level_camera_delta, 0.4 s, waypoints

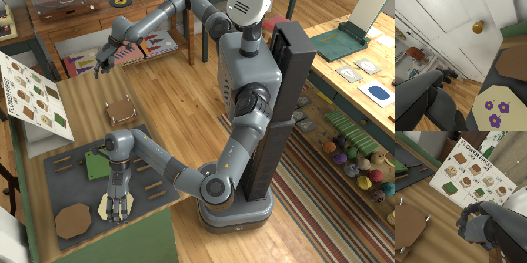R -406 890 1063, 0 100 -1, -92 -1 -40, 0, tips 35 77 94, 30 110 120, 6 40 65, -13 37 60. L -263 947 450, 6 100 -1, 5 1 100, 96, tips 17 35 108, 31 -127 109, 6 -128 110, -20 -128 106. Base. Camera 1046, 0 78 62, 100 0 0

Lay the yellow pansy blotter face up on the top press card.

R499500500501500500500t500500500i501501500m500500501r500500500 L492528510500502500500t500493507i500508505m500507506r501508507 B500500500
